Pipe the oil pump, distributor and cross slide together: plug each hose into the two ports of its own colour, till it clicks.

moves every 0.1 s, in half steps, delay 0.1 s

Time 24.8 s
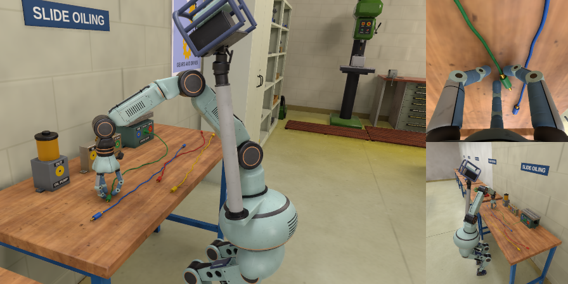C519 R408639504500600497567498426027t500479646i518511646m481510647e478539540

hold
R502506499t500504500i496498500m506497499
R504508499
R504510499t500504500i496497500
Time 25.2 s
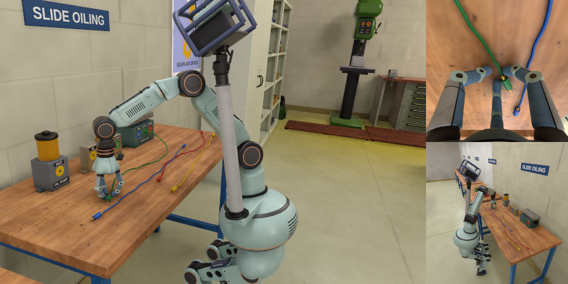C519 R408639504500600497567498426020t500482646i516510646m485509647e478539540

R504510499t500504500i496497500m504498500
R502512499t500504500m504498500
Rt500504500i496498500m504498500
Rt500504501i496498501m505498500
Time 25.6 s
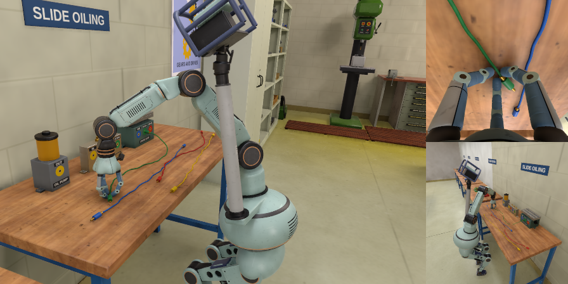C519 R408639504500600497567498426013t500486646i513508646m488507647e479539540

R501512498t500504501m505498500
Rt500504500i501500500m505497500
Rt500506499m501500499
Rt500506500
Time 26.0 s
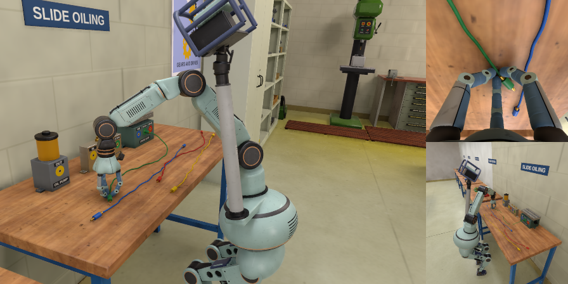C519 R408639504500600497567498426008t500490647i513507647m491505647e479539540

hold
Rt500505500
Rt500505500i500499500
Rt500506500
